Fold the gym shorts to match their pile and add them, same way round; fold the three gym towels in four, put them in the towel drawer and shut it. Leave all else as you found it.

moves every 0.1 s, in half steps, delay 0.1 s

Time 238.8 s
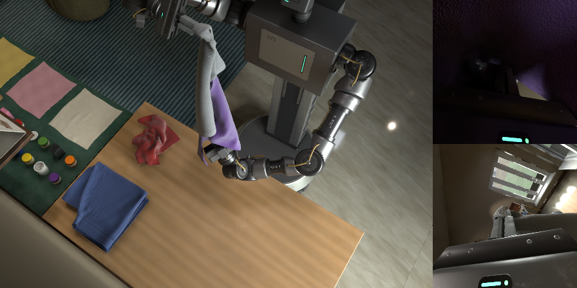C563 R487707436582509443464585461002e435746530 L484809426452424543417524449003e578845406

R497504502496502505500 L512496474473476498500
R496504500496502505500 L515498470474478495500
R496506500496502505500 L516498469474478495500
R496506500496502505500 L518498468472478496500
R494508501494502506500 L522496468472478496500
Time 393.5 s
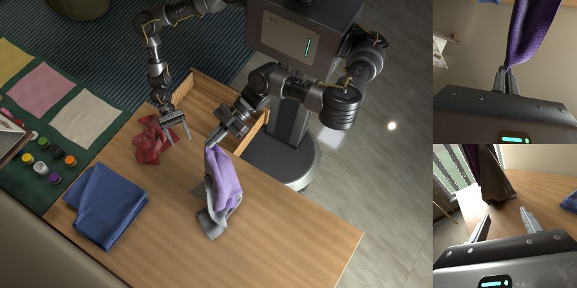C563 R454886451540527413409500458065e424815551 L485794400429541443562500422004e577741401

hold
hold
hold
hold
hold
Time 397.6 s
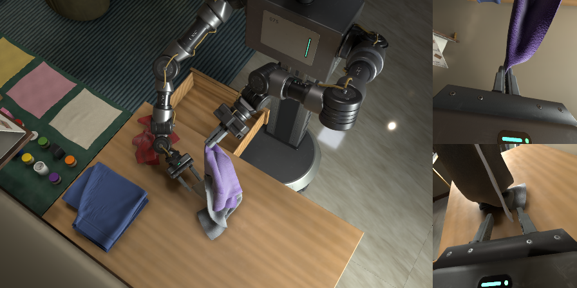C563 R470901406560545434426500433051e446825500 L485794400428541443562500422004e577742401

R509506492
hold
hold
hold
R501500502500500500460
R501500502500500500460
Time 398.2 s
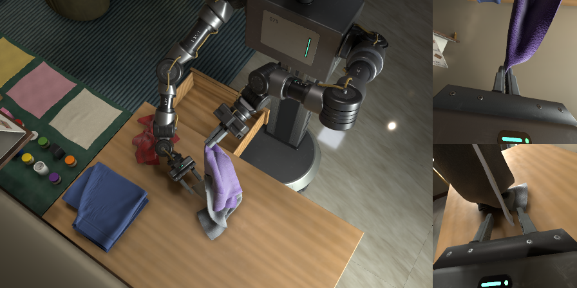C563 R471902405560546435427500432047e447826499 L485794400428541443562500422004e577742401

R500500500500500500460
R500498500500500500467
hold
hold
hold
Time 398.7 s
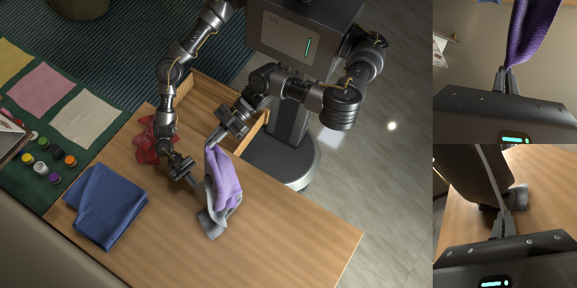C563 R471902405560546435427500432003e447825499 L485794400428541443562500422004e577742401

R500500500
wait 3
R497490502499500503500 L509498492500500500500
R489478505498502508500 L520498483502498499500
R481464507498504515500 L531498474503498501500
R476452510497504518500 L539498467503498501500
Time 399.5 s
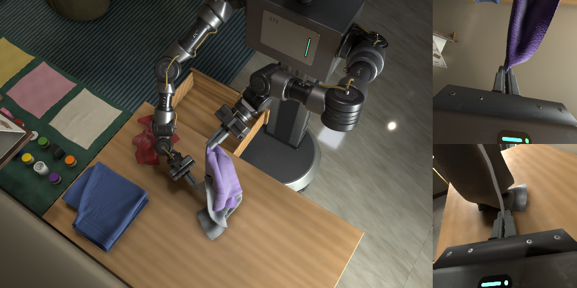C563 R469898405556548433426495433003e442820501 L489793397429541443563500422004e581742399

R472444512497504523500e447422516 L546498460503498501500
R472438512497504525500 L550498455503498501500
R471434510495504526500 L551500453503496501500
R473434509495504526500 L550500455503496501500
R474434507497506525500 L547500458503496501500
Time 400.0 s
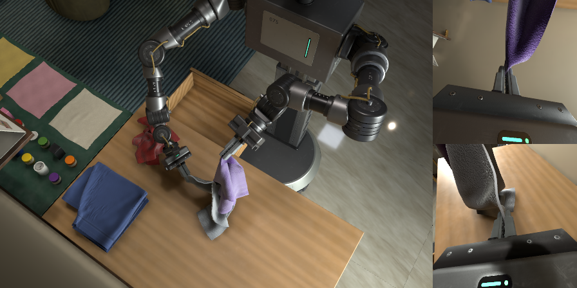C563 R462884408544556430426478436003e430800506 L500793387431542442565502424004e598745392

R475432506497506525500e473444526 L545500459502496499500e562508483
R479432504495506526500 L542500458503498501500e560510487
R480432503494506525500 L544500457504498500500
R481430500496504524500 L544504457504496500500
R483430499497504525500 L545506454
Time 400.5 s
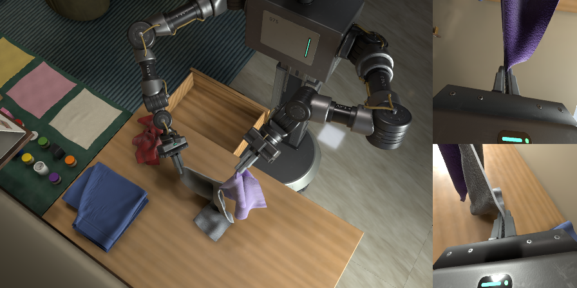C563 R456866409526561426430459442003e424785511 L511793375433544441567504426004e614749388

R480428498495506526500 L541508456503496501500
R481430500495506526500 L542510458
R483428499495506526500 L539510460503498501500
R486428497497506525500e506438494 L537510461503496501500
R487426494497506525500 L535510462
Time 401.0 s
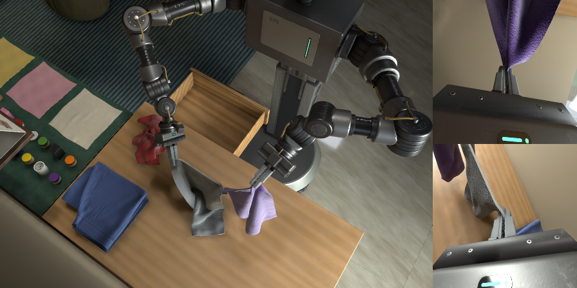C563 R451848409508563422438442447003e424770513 L521796364434546440569506428004e628755386

R489426493497504525500 L534512463503496501500
R490428492495504526500 L532512464503496501500
R490426492495506526500 L530512468503496501500e533508504
R491426494495506526500 L528514469502496499500e528508504
R491426494495506526500 L528512469503496501500
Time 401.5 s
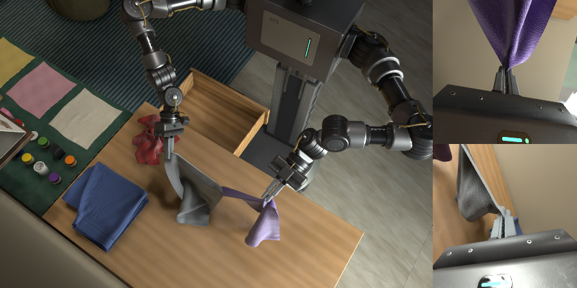C563 R449828407490560420451427452003e427756511 L530799355436547439572507431004e637759387

R492428491495506526500 L528516469504496500500
R494426490497506525500e529440482 L526516470
R495432491496506524500e531442481 L523516472502496499500
R498440492496506521500 L519514477
R499452494496504516500 L514512484503498501500
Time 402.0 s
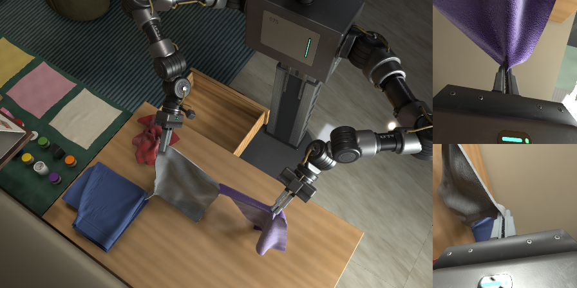C563 R447810405473553419466417456003e434742507 L536803347438549438574508433004e642763387

R497464495498502513500 L510508489503498501500
R496482498498500508500
hold
L500500500
hold
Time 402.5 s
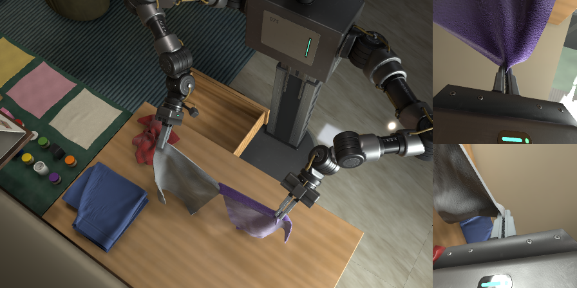C563 R446804404468549419473413458003e436739506 L538805345439549438574509433004e644764388

R501498502
hold
hold
hold
hold
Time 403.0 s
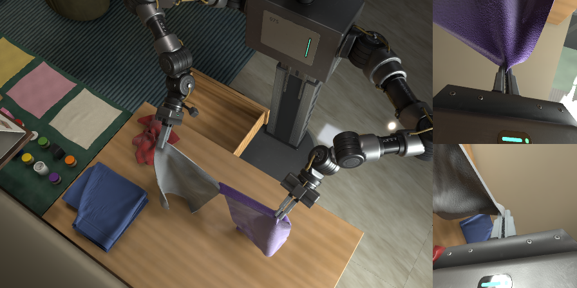C563 R447804404468549419472414458003e436739506 L538805345439549438574509433004e644764388

R500500500
hold
hold
hold
hold
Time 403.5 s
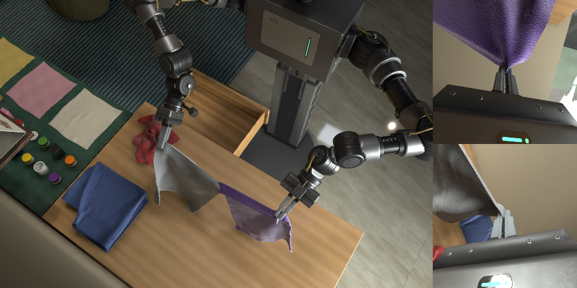C563 R446804404468549419472414458003e436739506 L538805345439549438574509434004e644764388

hold
hold
hold
hold
hold
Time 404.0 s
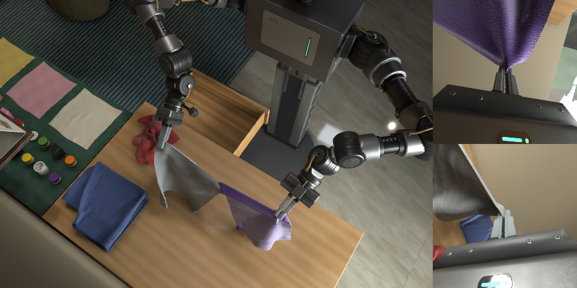C563 R446804404468549419472414458003e436739506 L538805345439549438574509433004e644764388

hold
hold
hold
hold
hold
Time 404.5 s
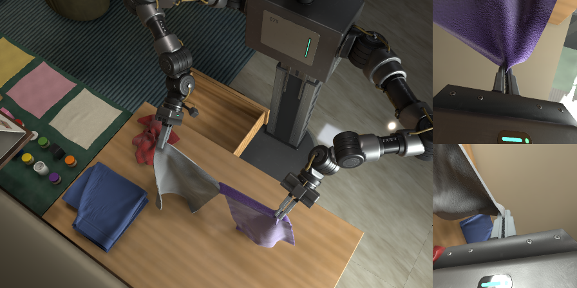C563 R446804404468549419472414458003e436739506 L538805345439549438574509433004e644764388

hold
hold
hold
hold
hold
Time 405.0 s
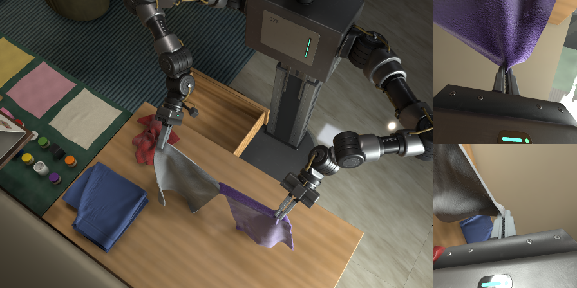C563 R446804404468549419472414458003e436739506 L538805345439549438574509433004e644764388

hold
hold
hold
hold
hold
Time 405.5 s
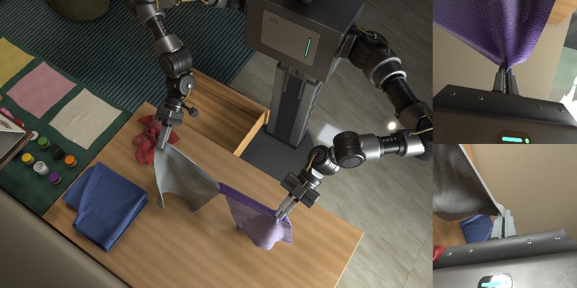C563 R446804404468549419472414458003e436739506 L538805345439549438574509433004e644764388

hold
hold
hold
hold
hold
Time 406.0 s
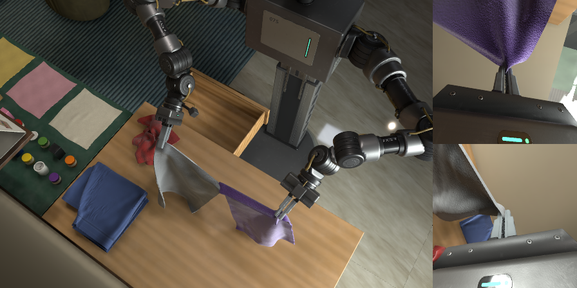C563 R446804404468549419472414458003e436739506 L538805345439549438574509433004e644764388

hold
hold
hold
hold
hold
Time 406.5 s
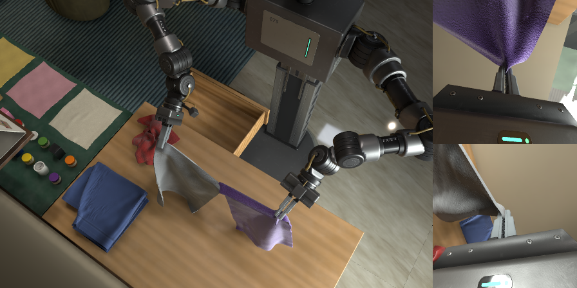C563 R446804404468549419472414458003e436739506 L538805345439549438574509433004e644764388

hold
R498500504 L502500499
R496502505 L505500497
R494502506500502500500 L507500496
R495502508 L507500496
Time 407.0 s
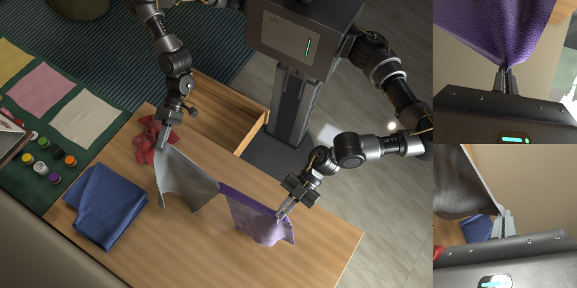C563 R446805404468549419472414458003e435739507 L538805344439549438574509433004e644764388

R495500508 L509502495
R494502506 L509502495
R496500505
hold
hold
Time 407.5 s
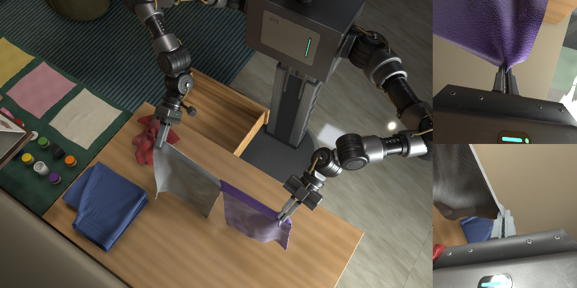C563 R445805406468550419472414458003e434739508 L540806343439549438574509433004e646765388

hold
hold
hold
B493500500
B478500500
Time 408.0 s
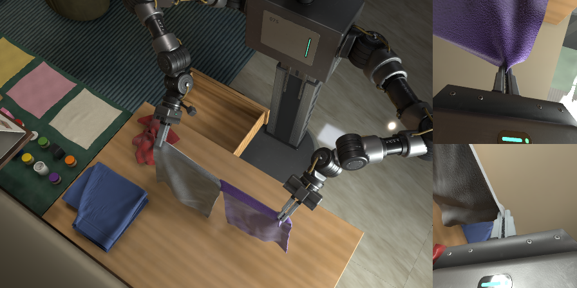C563 R445805406468550420472414458003e435739509 L540806343439550439574509433004e646765389

B463500500
R509490515 B453500501
B451500501
B457500501
B471500500
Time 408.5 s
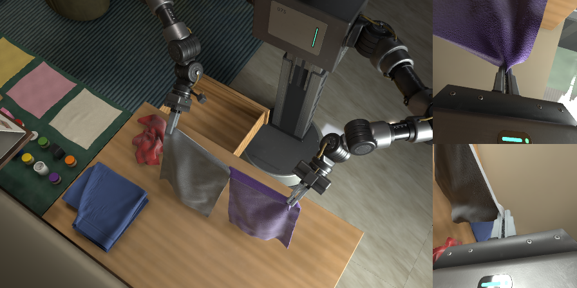C563 R457805424468549419472413458003e447739527 L552805362439549438574509433004e659764407

B487500500
hold
L487516478501500497500
hold
hold
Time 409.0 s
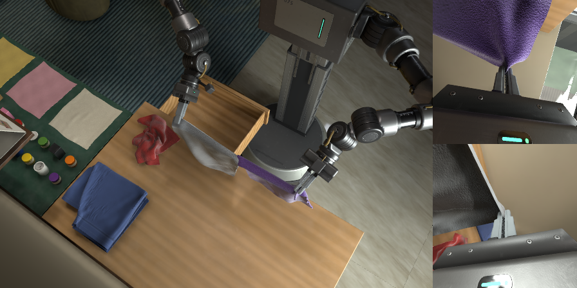C563 R458807426468550420472414457003e449739530 L553807363439550439574508433004e660765410

hold
L505492509
hold
hold
hold
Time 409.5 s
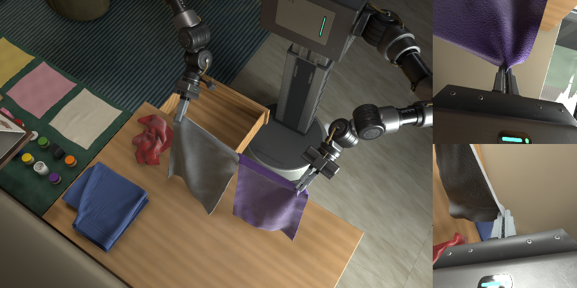C563 R459805428468550419472414458003e449739530 L554806365439549438574508433004e660765410

hold
hold
hold
hold
hold
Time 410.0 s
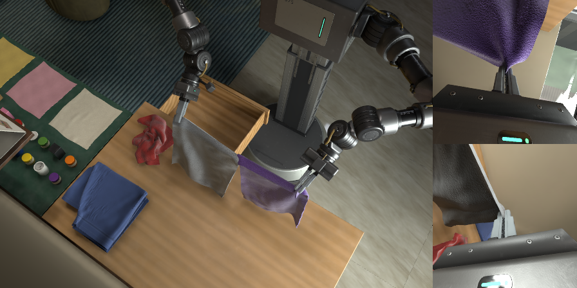C563 R460805428468549419472414458003e449739530 L555805366439549438574508433004e660765410

R496502498 L500502496
R495500503 L505500497
R494498506 L509498499
R494498506 L509498499
R493498504 L505498497
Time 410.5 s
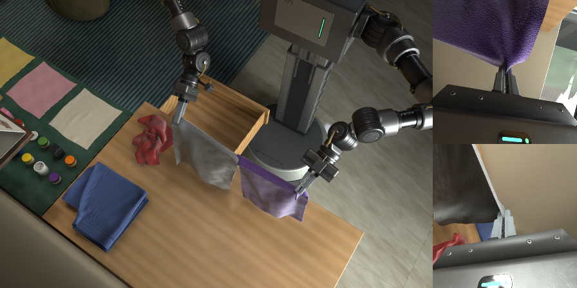C563 R458805428468550419472414458003e448740531 L555806365439549438574508433004e661765410

R493500504499500503500 L504500495
L504500495
hold
hold
hold
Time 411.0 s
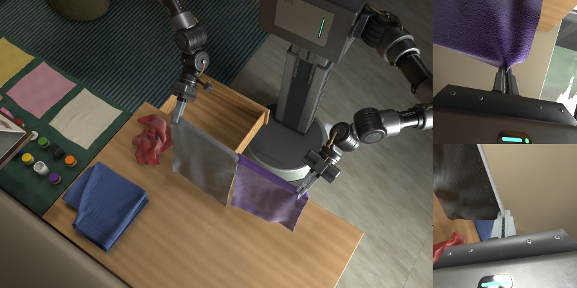C563 R458805428468549419473413458003e448740531 L556806364439549438574509433004e662765410

hold
hold
hold
hold
hold
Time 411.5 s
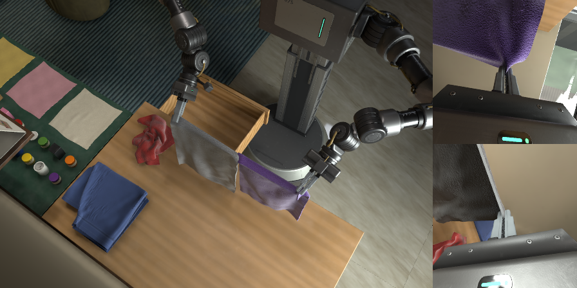C563 R458805429468549419473413458003e448740531 L556806364439549438574509433004e662765410

hold
hold
R498500501500500500500
hold
hold
